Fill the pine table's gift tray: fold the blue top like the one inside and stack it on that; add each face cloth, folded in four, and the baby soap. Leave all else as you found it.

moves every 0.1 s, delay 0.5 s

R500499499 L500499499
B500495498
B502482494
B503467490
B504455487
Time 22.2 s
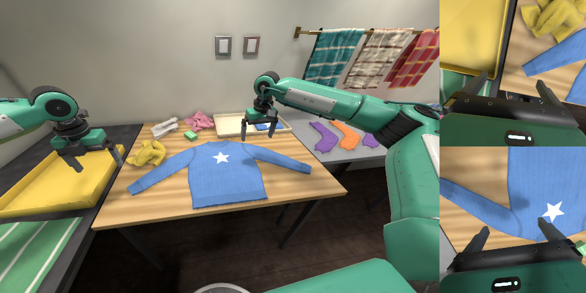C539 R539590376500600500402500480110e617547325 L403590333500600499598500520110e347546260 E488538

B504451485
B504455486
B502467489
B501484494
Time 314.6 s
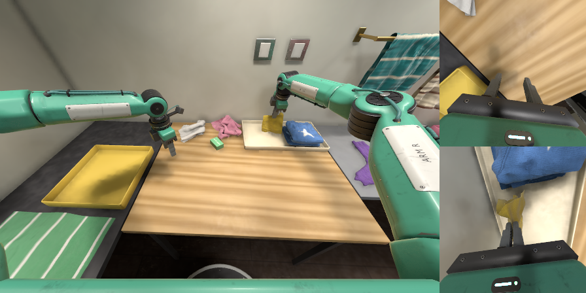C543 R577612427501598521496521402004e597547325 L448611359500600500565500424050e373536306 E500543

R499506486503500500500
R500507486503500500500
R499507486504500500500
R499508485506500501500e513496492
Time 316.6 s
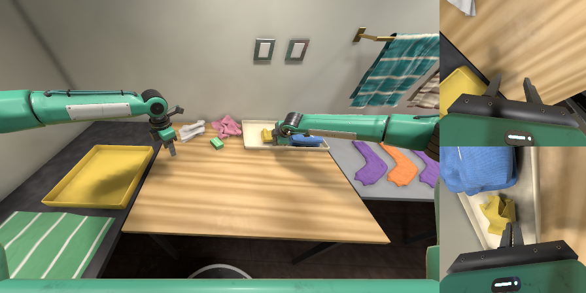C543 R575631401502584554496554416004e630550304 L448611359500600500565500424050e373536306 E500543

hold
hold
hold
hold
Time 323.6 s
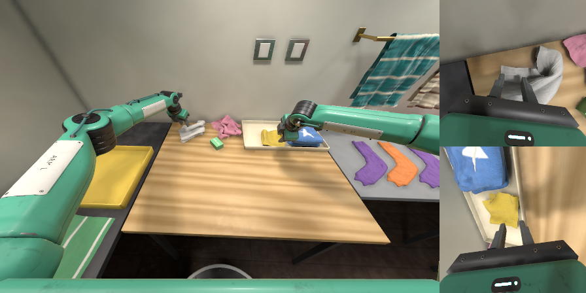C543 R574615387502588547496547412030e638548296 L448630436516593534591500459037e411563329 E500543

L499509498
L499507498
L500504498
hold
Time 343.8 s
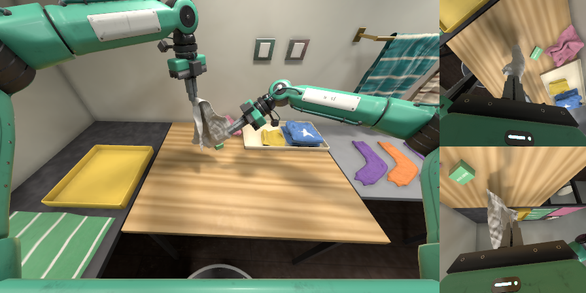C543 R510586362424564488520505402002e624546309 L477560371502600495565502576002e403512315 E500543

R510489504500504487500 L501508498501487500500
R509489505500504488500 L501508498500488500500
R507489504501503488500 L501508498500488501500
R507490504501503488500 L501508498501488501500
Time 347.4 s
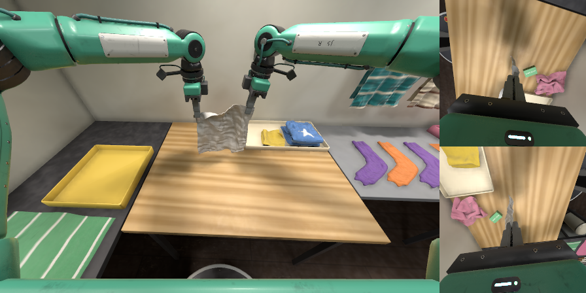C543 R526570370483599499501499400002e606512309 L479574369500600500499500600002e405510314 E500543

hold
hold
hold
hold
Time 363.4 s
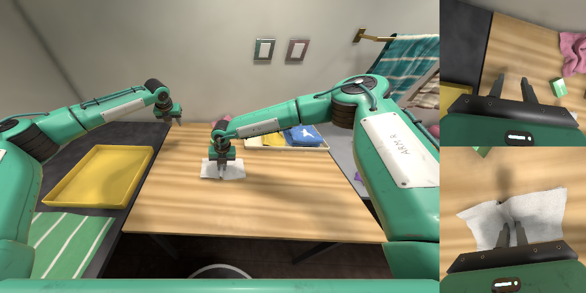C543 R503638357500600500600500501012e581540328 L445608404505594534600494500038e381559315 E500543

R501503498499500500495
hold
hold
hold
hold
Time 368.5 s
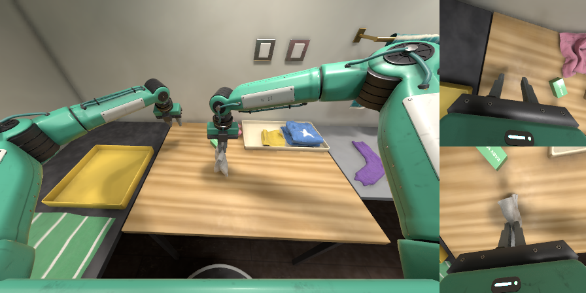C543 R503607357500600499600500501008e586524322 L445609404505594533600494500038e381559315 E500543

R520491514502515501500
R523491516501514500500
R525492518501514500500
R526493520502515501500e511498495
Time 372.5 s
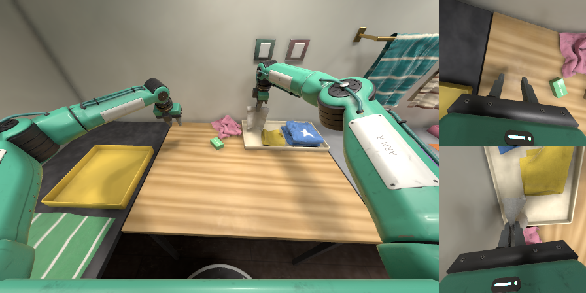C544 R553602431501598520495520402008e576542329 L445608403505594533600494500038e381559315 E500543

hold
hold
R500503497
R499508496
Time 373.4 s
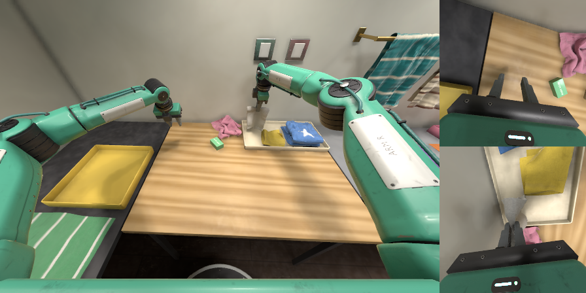C543 R553603431501598520495520402008e576542329 L445608403505594533600494500038e381559315 E500543

R500506490
R500505488501500501500e509494497
R500504486501500501500e511493496
R500503484501500500500
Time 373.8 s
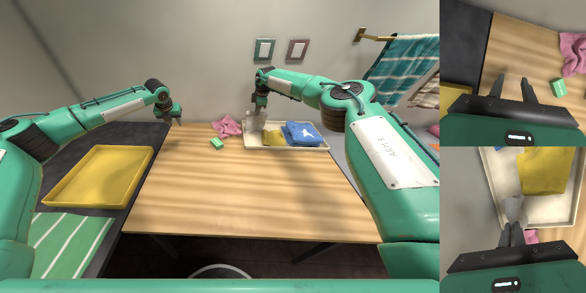C544 R552608430501598520495520402008e578543329 L445608403505594533600494500038e381559315 E500543

R500504483501500500500
R500504484501500500500e513498496
R500505484501500500500e515503496
R500506485503500500500e515501495
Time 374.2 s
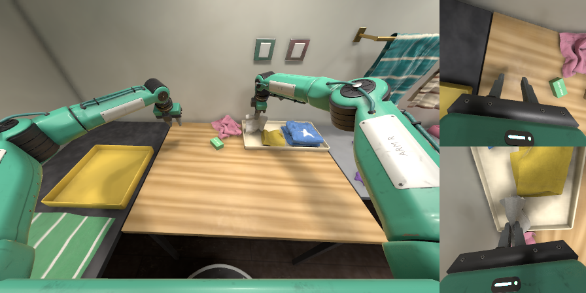C544 R552613426501598521495521402008e583541327 L445608403505594533600494500038e380559315 E500543

R500507485505500500500e514498495
R499508484505500500500e513497494
R499509484505500500500e514502495
R500510485506500500500e515507496
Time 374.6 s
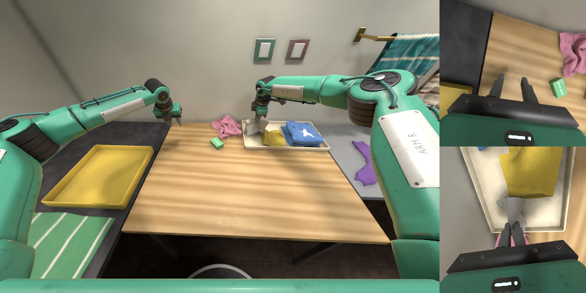C543 R551615420501597523495523403008e590537325 L445608403505594533600494500038e381559315 E500543

R500510486506500500500e513506496
R500510486505499500500e513508496
R499510487506500500500e513512497
R500510487507500500500e514515497
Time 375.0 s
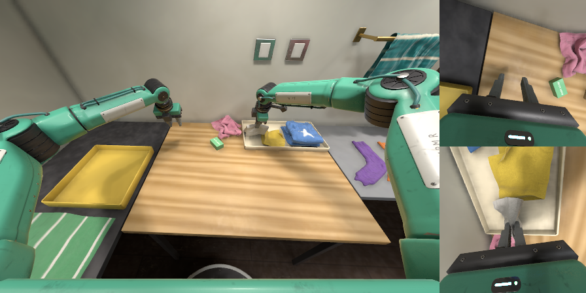C543 R551618414501596528495528404008e598535322 L445608403505594533600494500038e381559315 E500543

R500510487507500499500e514516496
R499510487508500500500e514518496
R500511488508500500500e514521496
R500510488508500500500e513522496
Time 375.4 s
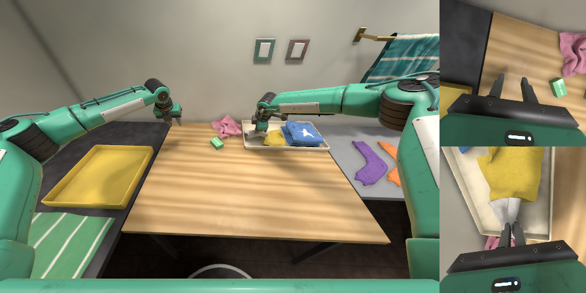C543 R551623408502593537496537407008e605536319 L445608403505594533600494500038e381559315 E500543

R499509489508500500500e513523495
R500507492508500500500e510521496
R500505494508500499500e507517497
hold
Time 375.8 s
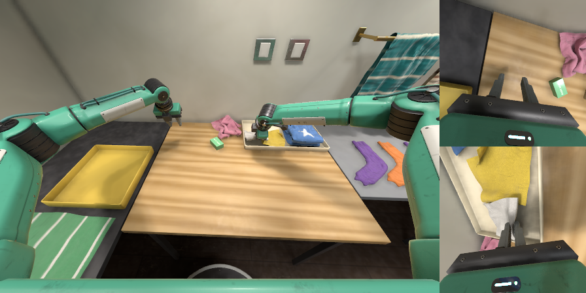C543 R551628403502588547496547412008e612542317 L445608403505594533600494500038e381559315 E500543

R500500498502500500500
hold
hold
hold
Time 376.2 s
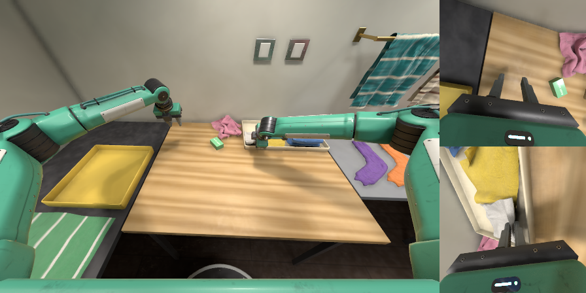C543 R550632398502582557496557418008e618551314 L445608404505594533600494500038e380559315 E500543

hold
R500499500
hold
R500499500
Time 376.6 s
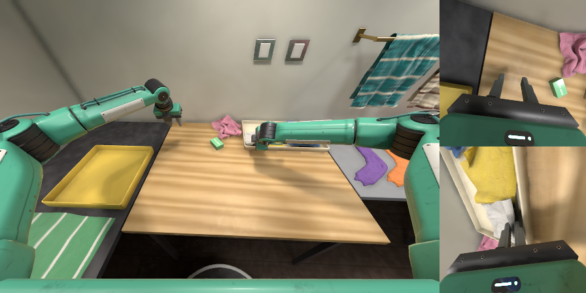C543 R550633398503579561496561421008e619553313 L445609404505594533600494500038e380559315 E500543

hold
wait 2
R500499499500500500510
R500499500e499508501
R500498500e502511499
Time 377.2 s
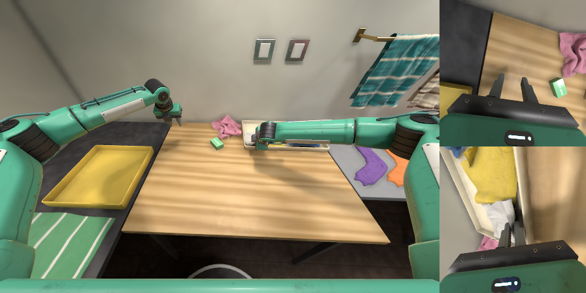C543 R550633398503579561496561421008e619553314 L445609404505594533600494500038e381559315 E500543

R500498500e502511499
R500497499e501509500
R500496498e502508499
R499495496e502506499
R499494494e503506499
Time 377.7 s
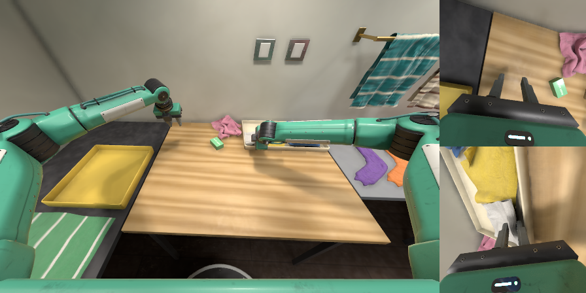C543 R550632398503579561496561421018e620554313 L445608404505594533600494500038e381559315 E500543

R500490494e504506497 Le502501502
R500490492e505506496
R500489492
R500489492500500500503
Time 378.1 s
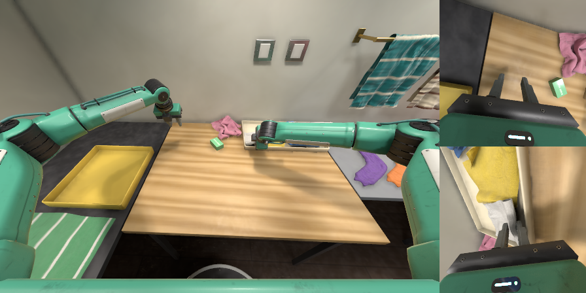C543 R550632398503579561496561421018e621558313 L445609404505594533600494500038e380559315 E500543

R502487491497500500500
R504483491494500500505
R507479489493500500500
R510476488492500500508
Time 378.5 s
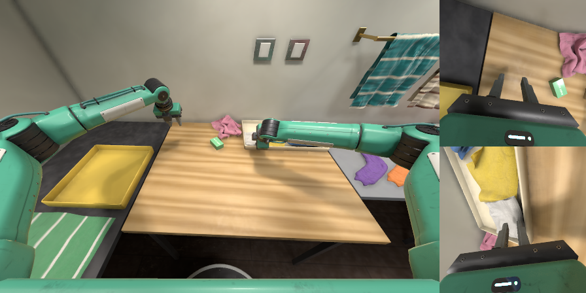C543 R550628395503579561496561421018e623561311 L445609404505594534600494500038e380559315 E500543

R511476488492500501500e507484493
R511476489493500501504
R509481491493500500500
R507486493493500500500
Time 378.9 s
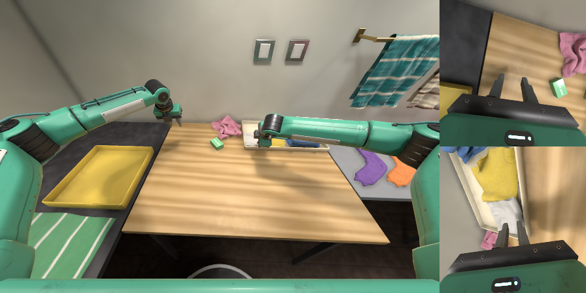C543 R551623392503583556496556418018e625558309 L445609404505594533600494500038e380559315 E500543

R503492496495500500500
hold
hold
hold
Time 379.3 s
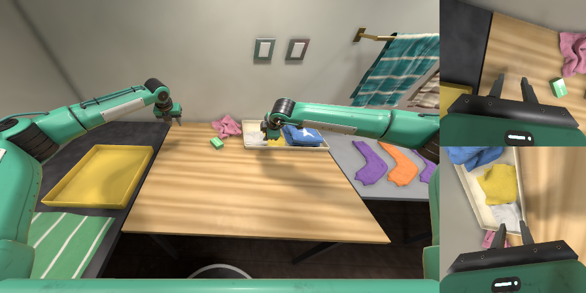C543 R556612387502588547496547412030e629550306 L445608404505594533600494500038e380559315 E500543

L508500505502502500500
L517502513503504500500
L525505520504504501500
L530506524504504501500
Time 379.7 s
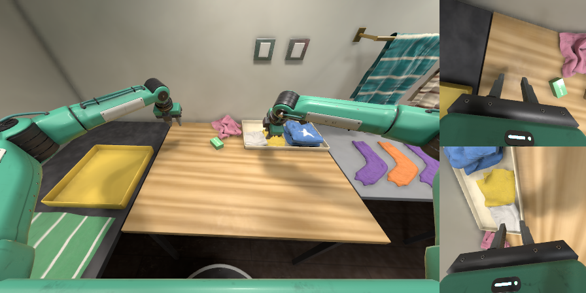C543 R557609386502591541496541409030e629548305 L445608404505594533600494500038e380559315 E500543

L535507527504504501500
L537507530504504501500e544505520
L538508530504504501500e548505519
R500499499 L538508529505504501500e548506516
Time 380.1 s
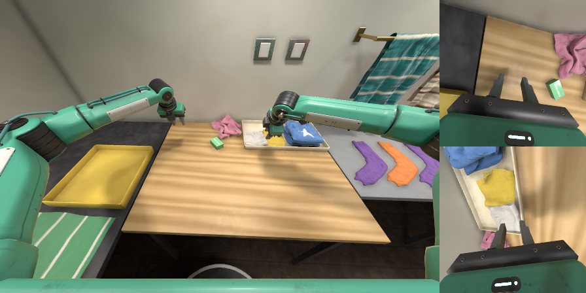C543 R557609386502591542496542409030e629548305 L450609408507593536600494496038e384559317 E500543

L534509526505504501500e546507513
L530510523504504501500
L526510520504503500500
L523513517503503500500
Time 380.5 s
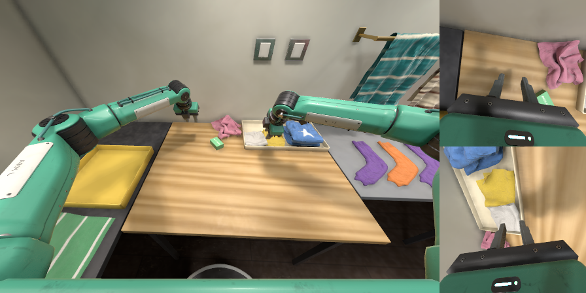C543 R557609386502591542496542409030e629548305 L463612419507591540599496491038e399562325 E500543

L521515516
L521516515502502501500
L520516514502502501500
L517515512502502500500
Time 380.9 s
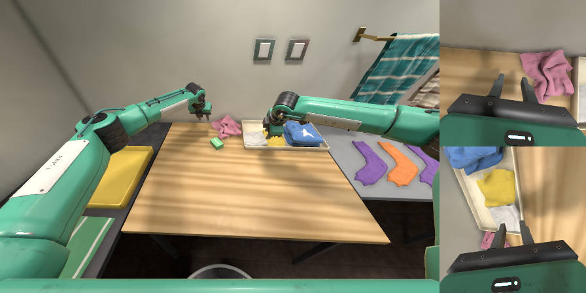C543 R557609386502591542496542409030e629548305 L480618432509589545599498484038e418564331 E500543

L513512508502502500500
L508509504502502500500
L503504500
hold
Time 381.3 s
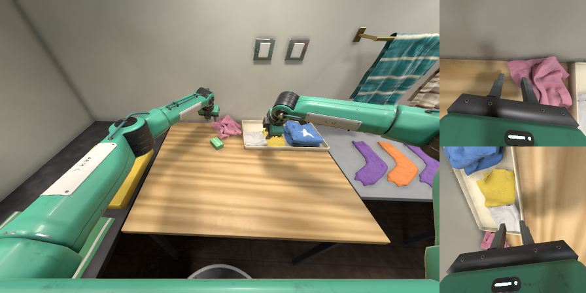C543 R557610386502591542496542409030e629548305 L490625439510588547598499480038e436568332 E500543

hold
hold
hold
L498499498502500500500
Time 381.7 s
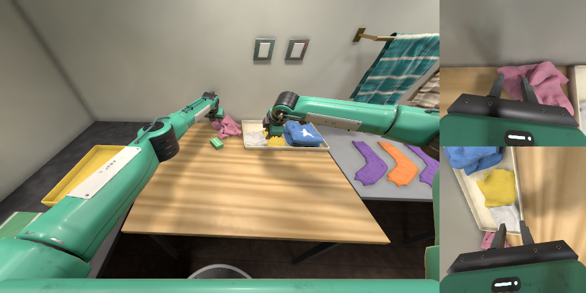C543 R557610386502591542496542409030e629548305 L495630443512587548597500477038e455571330 E500543

L499501500505500499500
L499504500506500499500
L499505501505500499500
L500505501505500498500
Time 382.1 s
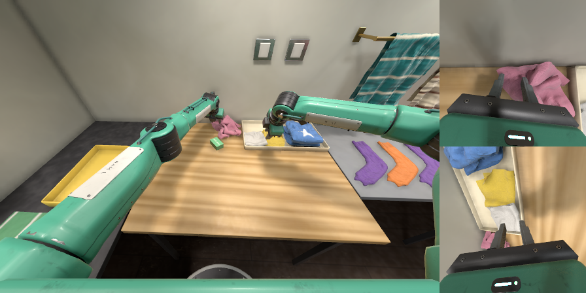C543 R557609386502591542496542409030e629548305 L496630444512587548597500477038e457571330 E500543

L500506500505500498500
L498508498
L499509497
L500508497
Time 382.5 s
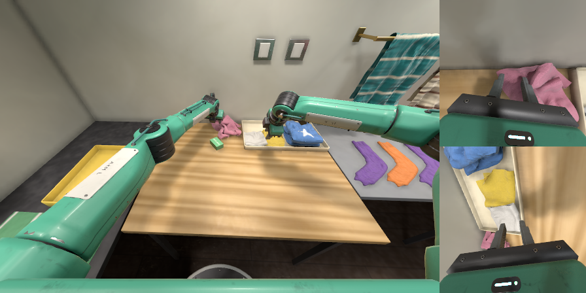C543 R557609386502591542496542409030e629548305 L496632445512583554597500477038e452573330 E500543

L499506497
L498504497500500500497
L498504497500500500490
L500504496
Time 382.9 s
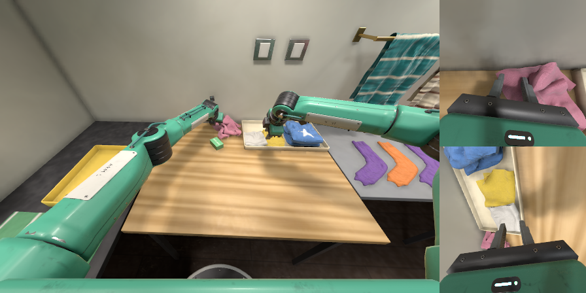C543 R557609386502591542496542409030e629549305 L496635446514580558597500477038e449576330 E500543

L502504496499500500492
L503504495
L504504495499500500493
L504504495
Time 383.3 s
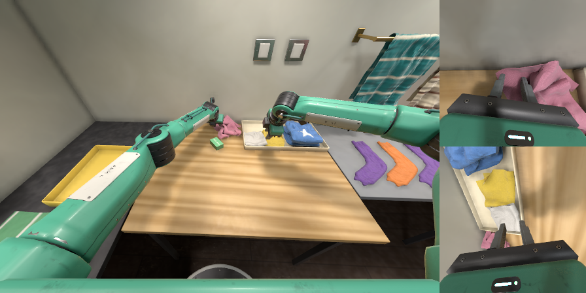C543 R557609386502591542496542409030e629549305 L496637447514580558597500477035e451577330 E500543

L504504495500501499494
L503504495
L502504496499500500495
L503504495
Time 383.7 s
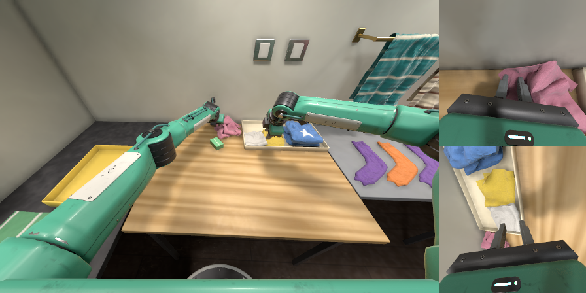C543 R557610386502591542496542409030e629549305 L497637447513580559597500477020e452577330 E500543

L503504495
hold
L500504496
hold
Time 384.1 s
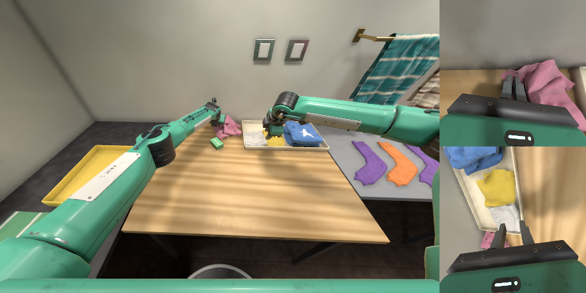C543 R557609386502591542496542409030e629549305 L499637446514579559597500477003e452578330 E500543

hold
L500499496
L500493495
L499485494
L498477494499500500500e490486503
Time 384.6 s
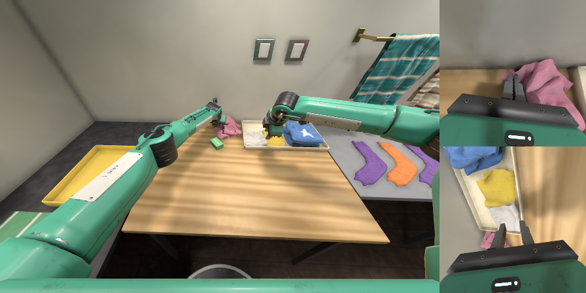C543 R557609386502591542496542409030e629549305 L500637446513580559597501477003e453577330 E500543

L498474494
L499472494
L499471494
L499470494
L498470494499500500500
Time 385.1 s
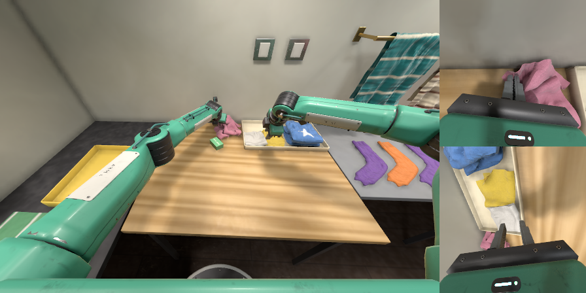C544 R557610386502591541496541409030e629548305 L500635445513580558597500477002e450576330 E500543

L499470494
L499469495499500500500
L498468495498499499500
L498467494497499499500
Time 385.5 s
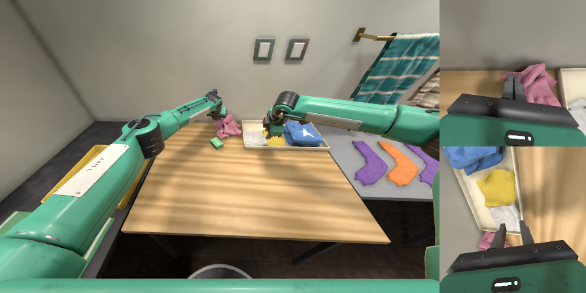C543 R557609386502591542496542409030e629548305 L500623443513581558597500477002e444569332 E500543

L498465493497499500500e505480499
L498463493498498500500
L497462493498498500500
L496462493498499499500
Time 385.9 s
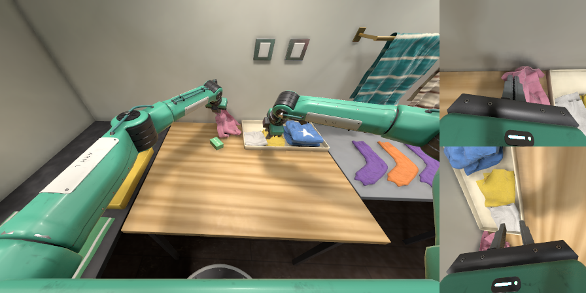C543 R557609386502591542496542409030e629548305 L500610441513581557597500477002e440562332 E500543

L496463492498499499500
L496464491497499500500
R499499499500500501500 L496464491497499500500
R499499498499498507500 L496465490498499500500
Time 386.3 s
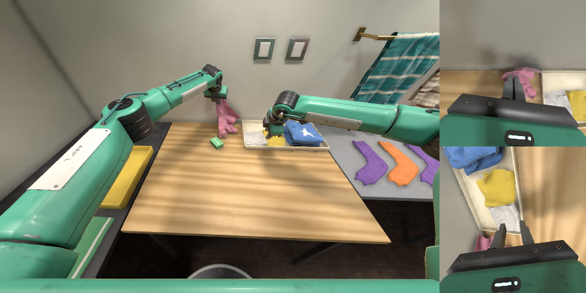C543 R557609386502591542496542409030e629548305 L499595439512583554598499480002e439553332 E500543

R498498497497497513500 L496468489498498499500e504482498
R496495496496496515500 L494469487496497499500e506480497
R494494495496496516503 L492468484494497500500
R493493493497496516500 L489469481493497500500
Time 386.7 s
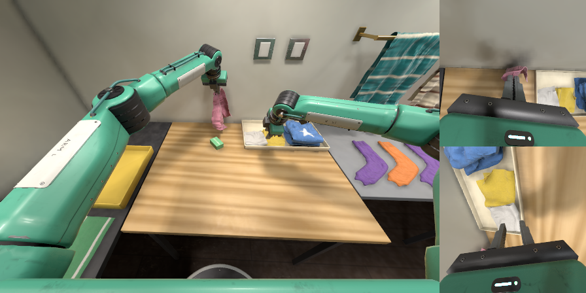C543 R557609386502591542496542409030e629548305 L498579436512585551598497481002e440545332 E500543

R492492491497496516500 L487469478492496500500
R490490490496496516500 L486471475493496500500
R489490490496496516500 L486475473493497500500
R488489490496496516500 L485481474493496500500
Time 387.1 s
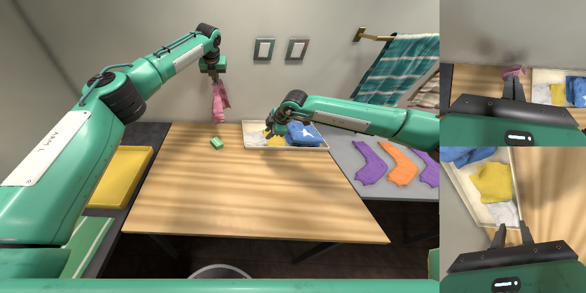C543 R556609385486591538493537407030e633551301 L496565432511587547599496484002e440537330 E500543

R488489489496496516500 L487487474492496500500
R488488488497496516500 L489492473493496500500
R487487487497496516503 L490496471494496500500e481497498
R487487487496496516500 L488498469494496500500
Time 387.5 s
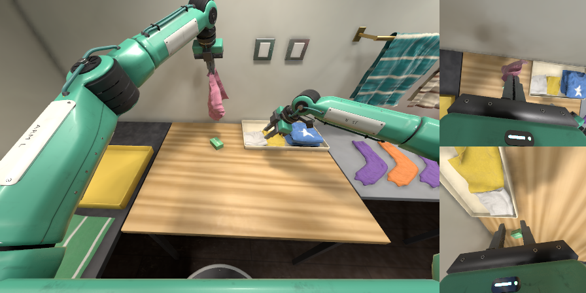C543 R554606382465588533491531406033e638556296 L492553425509592539599495489002e438530328 E500543

R486487487496496516500 L488498467493496500500
R487488488496496516500 L489498466493496500500
R488488488496496516500 L490499465494496501500
R488489488497496516500 L491499465494496501500e482497495
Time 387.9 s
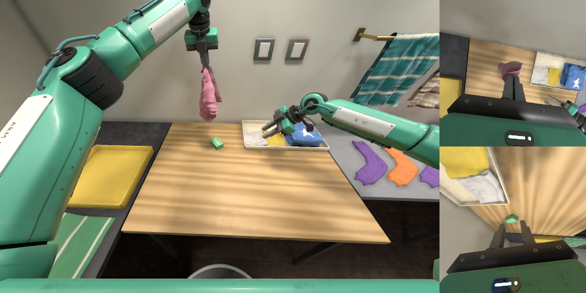C543 R549602378442578525490523403033e641561292 L487546414507595530600494495002e430526327 E500543

R488489489497496516500 L491498466493495500500e482488491
R489489490496496516500 L491497467493495500500e484485490
R490490490496496516503 L491498469494496500500e485486490
R491492491496496516500 L493499473494496500500e489487491
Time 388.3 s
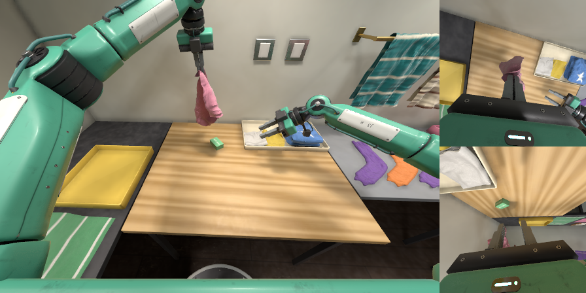C543 R543596373422560516491514401036e643566290 L482545399504598520600495503002e419526326 E500543

R492493493497496516500 L494499477494496501500e493487492
R494494494497496516500 L495499482494496501500e497489494
R496496495497496515500 L496498487494496500500e500493496
R497497497498498510500 L497499492e502497499
